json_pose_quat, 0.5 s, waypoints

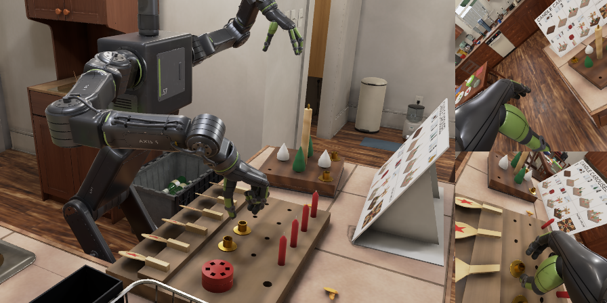R 503 -379 84, 1 0 -100, 54 84 0, 37, tips 15 21 124, 24 73 125, 7 73 125, -10 40 66, -21 39 60. L 340 339 321, 0 0 -100, -100 0 0, 96, tips 15 12 123, 21 -106 124, 4 -106 125, -13 -107 122, -28 -104 102. Base. Camera 813 -1186 563, -37 85 -37, 91 41 3
{"right": {"position": [0.503, -0.379, 0.084], "rotation": [0.003, 0.283, 0.959, 0.001], "gripper": 0.037, "thumb": [0.015, 0.021, 0.124], "index": [0.024, 0.073, 0.125], "middle": [0.007, 0.073, 0.125], "ring": [-0.010, 0.040, 0.066], "little": [-0.021, 0.039, 0.060]}, "left": {"position": [0.340, 0.339, 0.321], "rotation": [0.001, 0.708, -0.707, -0.001], "gripper": 0.096, "thumb": [0.015, 0.012, 0.123], "index": [0.021, -0.106, 0.124], "middle": [0.004, -0.106, 0.125], "ring": [-0.013, -0.107, 0.122], "little": [-0.028, -0.104, 0.102]}, "base": [0.000, 0.000, 0.000]}

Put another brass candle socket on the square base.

{"right": {"position": [0.503, -0.378, 0.070], "gripper": 0.029, "thumb": [0.015, 0.025, 0.124], "index": [0.024, 0.069, 0.125], "middle": [0.007, 0.069, 0.125], "little": [-0.021, 0.039, 0.059]}}
